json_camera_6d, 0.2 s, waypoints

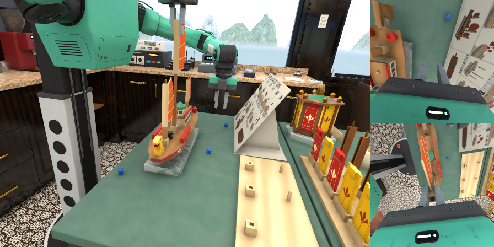R -25 -286 653, -4 93 37, 97 12 -19, 15. L 151 -77 905, -4 93 37, 97 12 -19, 26. Base. Camera 1200, 4 -93 -36
{"right": {"position": [-0.025, -0.286, 0.653], "rotation": [0.225, -0.348, 0.910, 0.973, 0.123, -0.193], "gripper": 0.015}, "left": {"position": [0.151, -0.077, 0.905], "rotation": [0.223, -0.350, 0.910, 0.974, 0.115, -0.194], "gripper": 0.026}, "base": [0.000, 0.000, 0.000]}

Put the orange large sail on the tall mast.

{"right": {"position": [-0.026, -0.264, 0.662], "rotation": [0.225, -0.349, 0.910, 0.973, 0.123, -0.194], "gripper": 0.001}, "left": {"position": [0.151, -0.077, 0.905], "rotation": [0.223, -0.351, 0.910, 0.974, 0.116, -0.194], "gripper": 0.026}, "base": [0.000, 0.000, 0.000]}
